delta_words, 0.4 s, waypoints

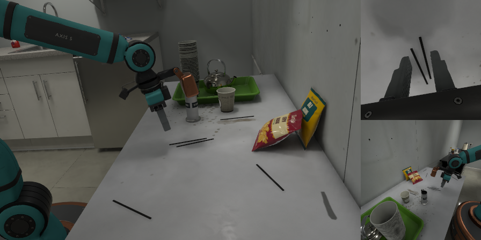R -86 357 841, 21 98 4, -16 0 99, 28. Camera 431, -4 38 92, 99 11 0

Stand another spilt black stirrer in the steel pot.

R right 18 down 42 away 4 tipaway 1 cw 1 tipright 9 close 4
